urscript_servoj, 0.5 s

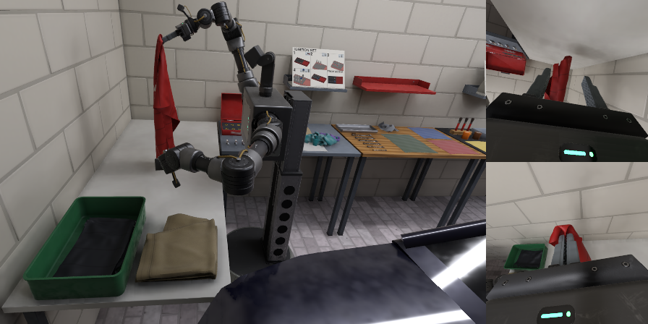R joints 160 16 -100 91 -73 10 -19, 526 -85 1492, 87 16 -47, 17 -98 0, 2. L joints 87 69 -90 115 -35 27 68, 494 237 1017, 16 -83 -53, 98 18 0, 60. Torso joints 709. Base. Camera 342 1350 1626, -14 -88 -46, -99 12 7
servoj([2.7933, 0.2853, -1.7474, 1.5806, -1.2818, 0.1793, -0.3334]) # right
rq_move(249) # right
servoj([1.5169, 1.1974, -1.5732, 2.0001, -0.6179, 0.4637, 1.1942]) # left
rq_move(115) # left
set_torso([0.709])
set_base([0.000, 0.000, 0.0000])

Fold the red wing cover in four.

servoj([2.7930, 0.2867, -1.7468, 1.5822, -1.2809, 0.1785, -0.3336]) # right
rq_move(255) # right
set_base([0.000, 0.000, 0.0001])
